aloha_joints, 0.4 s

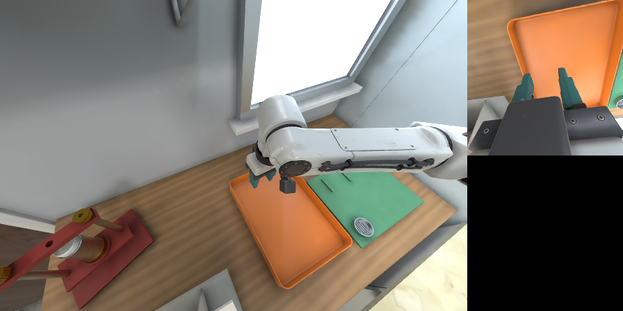R joints 47 78 -99 134 75 -92 66, 718 85 164, 0 0 -100, 36 -93 0, 42. Torso joints 520. Base. Head -6 54. Camera 515 188 581, 58 -6 -81, -10 -99 0
[0.826, 1.355, -1.728, 2.339, 1.306, -1.606, 1.154, 0.45, 0.520, 0.000, 0.000, 0.000, -0.101, 0.949]

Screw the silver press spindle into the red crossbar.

[1.048, 1.381, -1.750, 2.277, 1.309, -1.558, 0.878, 0.45, 0.520, 0.000, 0.000, 0.000, -0.102, 0.950]
